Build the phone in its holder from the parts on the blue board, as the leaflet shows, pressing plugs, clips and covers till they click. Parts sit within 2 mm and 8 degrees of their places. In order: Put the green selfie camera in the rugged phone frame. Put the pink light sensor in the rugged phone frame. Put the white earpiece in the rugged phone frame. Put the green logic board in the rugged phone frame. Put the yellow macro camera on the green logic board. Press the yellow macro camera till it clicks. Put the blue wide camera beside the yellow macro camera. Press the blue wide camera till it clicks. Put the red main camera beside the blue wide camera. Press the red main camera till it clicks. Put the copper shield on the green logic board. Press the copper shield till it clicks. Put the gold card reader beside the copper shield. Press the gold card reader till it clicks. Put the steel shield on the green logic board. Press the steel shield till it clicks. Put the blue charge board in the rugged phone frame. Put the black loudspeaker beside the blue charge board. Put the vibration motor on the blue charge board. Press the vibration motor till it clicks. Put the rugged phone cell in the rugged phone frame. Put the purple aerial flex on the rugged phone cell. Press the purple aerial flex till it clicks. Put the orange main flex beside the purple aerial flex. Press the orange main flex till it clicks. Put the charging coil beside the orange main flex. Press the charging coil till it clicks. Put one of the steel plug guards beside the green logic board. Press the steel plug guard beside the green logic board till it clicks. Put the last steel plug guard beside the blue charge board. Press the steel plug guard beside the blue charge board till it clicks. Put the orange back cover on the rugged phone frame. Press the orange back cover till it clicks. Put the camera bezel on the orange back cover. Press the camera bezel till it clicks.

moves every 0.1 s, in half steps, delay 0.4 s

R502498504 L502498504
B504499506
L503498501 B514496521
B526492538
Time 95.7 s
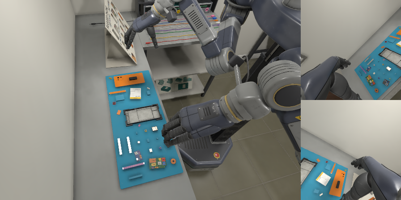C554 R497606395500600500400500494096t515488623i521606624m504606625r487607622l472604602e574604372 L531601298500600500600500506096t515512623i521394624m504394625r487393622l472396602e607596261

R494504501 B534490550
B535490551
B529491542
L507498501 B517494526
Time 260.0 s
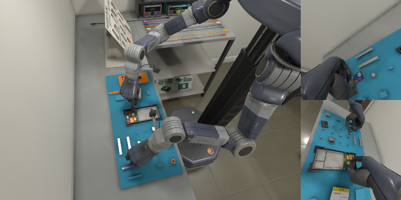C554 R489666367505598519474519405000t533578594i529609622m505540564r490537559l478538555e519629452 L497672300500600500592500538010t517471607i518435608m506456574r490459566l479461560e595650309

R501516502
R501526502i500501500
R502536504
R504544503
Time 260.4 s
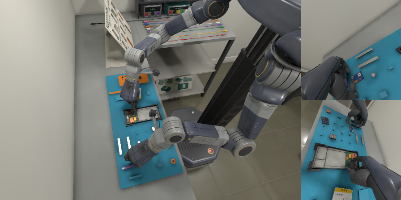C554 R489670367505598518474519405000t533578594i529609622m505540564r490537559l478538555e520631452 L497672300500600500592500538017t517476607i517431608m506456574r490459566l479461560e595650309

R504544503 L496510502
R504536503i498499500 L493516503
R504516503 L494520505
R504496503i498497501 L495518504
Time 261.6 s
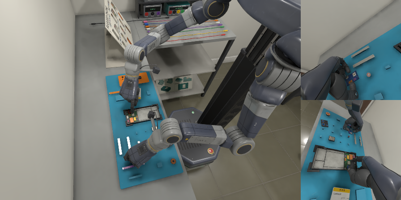C554 R489664367505598518474519405000t533578594i528609622m505540564r490537559l478538555e518629452 L497678301500600500592500538017t517475607i517431608m506456574r490459566l479461560e596651312

Lt500496500i500504500
L501500502t500495500i500505500
hold
Li500505500
Lt500501500i500502500
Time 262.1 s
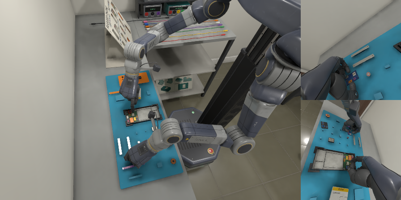C554 R489663367505598519474519405000t533578594i529610621m505540564r490537559l478538555e518628452 L497678301500600500592500538016t517475607i517431608m506456574r490459566l479461560e596651312

Lt500501499i500502499m500500499l500500499
R503498505 Lt500499498i500503498m501500497r500500497l500500497
R506498522 Lt500498499i500504499
R511496541 L503498501m500500497r500500497
R515494564 L503492501m500500497r500500497l501499498
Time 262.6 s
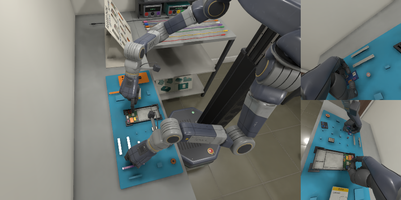C554 R489663367505598519474519405000t533578594i529610621m505540564r490537559l478538555e518628452 L496678301500600500592500538011t517472607i517435608m506457574r490459566l479461560e596651312

R519494580 L503486501m500500497l501499498
R520494588 L501478502m500500497r500500497l500499498
R520494588e546514558 L501474502500502500500
R519494586 L502480504500508500500
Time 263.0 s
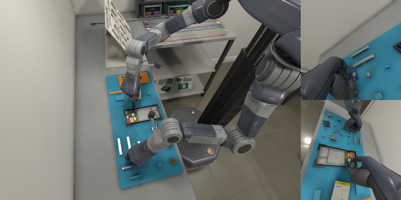C554 R490662375505598518474519405000t533578594i529610621m505540564r490537559l478538555e522630458 L497678301500600500592500538011t517472607i517436608m506457570r490459562l479460556e596651312

R520492583 L503490507498514501500i501504498m500499499r500499499l500500499
R518494569 L506494513499520503500e510496493
R514496551 L508496516501528502500
R509498527 L509496518499534503500
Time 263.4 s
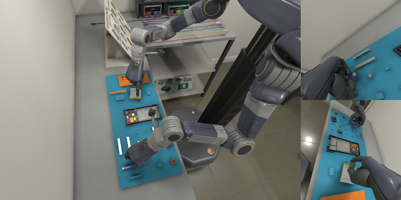C554 R494661392505598518474519405000t533578594i529610621m505540564r490537559l478538555e530634468 L497674301500600500593500537011t517472607i517436608m506456567r490459560l478459554e595650310

L510496520499538503500
R501500502 L508496521501538502500
L508496521502538504500
L510498520502538504500
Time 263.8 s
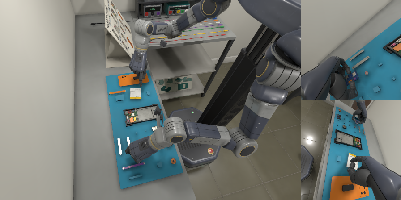C554 R497660406505598518474519405000t533578594i529610621m505540564r490537559l478538555e541636477 L498672305498600499599502517011t517472607i518436608m506456566r490459559l478459554e597650309

L510496522499538503500
L510496522499538503500
L510498522501538502500
L510498520503538501500
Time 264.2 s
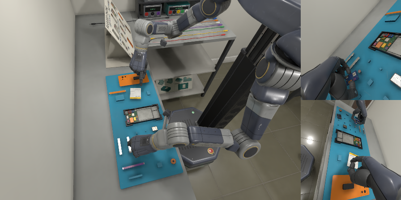C554 R497660406505598518474519405000t533578594i529610621m505540564r490537559l478538555e541636477 L499672309496600501599504488012t517472607i518436608m506456566r490459559l478459554e599649307

L508498521504540503500e492484470
L508498521502540504500e492484470
L510498522501538502500
L511498523501538502500
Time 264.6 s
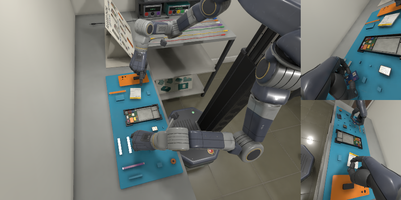C554 R497660406505598519474519405000t533578594i529610621m505540564r490537559l478538555e541636477 L501671314495600502591505460012t517472607i518436608m506456566r490459559l478459554e599647303

L510498522504538503500
L509498522504538503500
L508498521503538501500
L510500520503538501500
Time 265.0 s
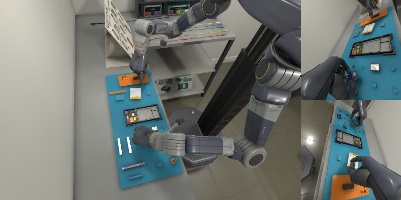C554 R497660406505598519474519405000t533578594i529610621m505540564r490537559l478538555e541636477 L502671318494600504578507438012t517472607i518436608m506456566r490459559l478459554e597645299

L510500520503538501500
L509498522503538501500
L509498522503538501500
L510500522503538501500e468480484
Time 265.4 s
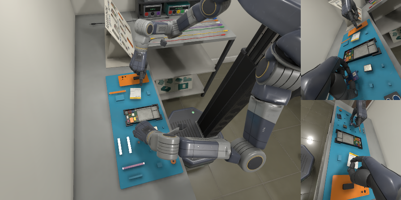C554 R497660406505598519474519405000t533578594i529610621m505540564r490537559l478538555e541636477 L504671324495600508553510416012t517472607i518436608m506456566r490459559l478459554e592641294

L510500522503538501500e466480485
L509500522503538501500e464480491
L509500522503538501500
L510500522502538499500
